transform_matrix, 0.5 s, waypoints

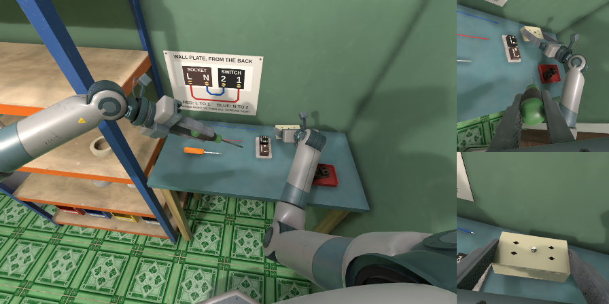R 710 -488 67, 79 -22 -58, -28 -96 -1, 109. L 566 -88 292, 3 -77 -64, -36 -60 71, 29. Base. Head -17 49. Camera 130 -23 723, 62 -19 -76, -29 -96 0
right matrix: 0.553 -0.278 0.786 0.710 -0.169 -0.961 -0.221 -0.488 0.816 -0.010 -0.578 0.067; gripper: 0.109
left matrix: 0.934 -0.357 0.025 0.566 -0.210 -0.605 -0.768 -0.088 0.289 0.712 -0.640 0.292; gripper: 0.029
base: 0.000 0.000 0.000
head: -0.298 0.860

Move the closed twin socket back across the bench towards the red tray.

right matrix: 0.521 -0.423 0.741 0.720 -0.250 -0.906 -0.341 -0.541 0.816 -0.007 -0.578 0.064; gripper: 0.099
left matrix: 0.944 -0.327 0.045 0.558 -0.149 -0.545 -0.825 -0.084 0.295 0.772 -0.563 0.290; gripper: 0.019
base: 0.000 0.000 0.001
